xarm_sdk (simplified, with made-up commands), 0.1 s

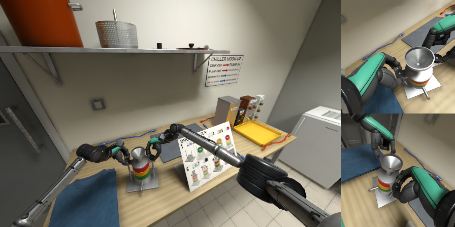R 542 34 188, -25 23 -94, 64 77 1, 21, tips 15 30 123, 23 66 124, 5 65 124, -10 40 61, -21 39 55. L 535 170 188, 2 -34 -94, -100 -5 -1, 21, tips 17 -28 124, 24 -65 125, 5 -64 124, -10 -40 63, -21 -39 57. Base. Camera 91 -11 683, 88 -11 -46, -12 -99 0
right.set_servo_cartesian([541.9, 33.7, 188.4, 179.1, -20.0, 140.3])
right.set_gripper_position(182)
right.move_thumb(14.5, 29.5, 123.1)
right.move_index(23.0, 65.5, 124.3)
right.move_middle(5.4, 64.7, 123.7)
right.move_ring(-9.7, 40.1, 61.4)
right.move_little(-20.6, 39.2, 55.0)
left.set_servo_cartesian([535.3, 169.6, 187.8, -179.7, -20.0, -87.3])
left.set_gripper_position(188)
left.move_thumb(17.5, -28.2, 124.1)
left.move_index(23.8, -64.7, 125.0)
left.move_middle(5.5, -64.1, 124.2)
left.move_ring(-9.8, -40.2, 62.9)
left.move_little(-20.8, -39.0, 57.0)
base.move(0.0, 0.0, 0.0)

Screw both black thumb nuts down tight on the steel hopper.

right.set_servo_cartesian([543.2, 34.6, 189.0, 179.0, -20.0, 140.3])
right.set_gripper_position(51)
right.move_thumb(18.1, 59.2, 111.2)
right.move_index(21.6, 50.4, 120.3)
right.move_middle(5.0, 51.7, 118.8)
right.move_ring(-9.8, 40.1, 58.8)
right.move_little(-20.7, 39.2, 53.6)
left.set_servo_cartesian([536.8, 168.8, 187.5, -179.7, -20.0, -107.8])
left.set_gripper_position(47)
left.move_thumb(17.9, -59.7, 111.1)
left.move_index(21.7, -48.6, 119.5)
left.move_middle(5.6, -51.6, 119.2)
left.move_ring(-9.8, -40.3, 60.8)
left.move_little(-20.1, -40.0, 54.5)
base.move(0.1, -0.1, 0.0)
